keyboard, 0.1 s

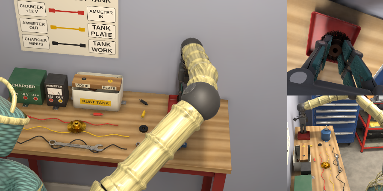R 214 1251 1551, -1 100 1, 100 1 -10, 25. Camera 2111, 2 63 78, 100 -3 0

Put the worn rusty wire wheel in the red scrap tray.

> a1 f7 s1 x25
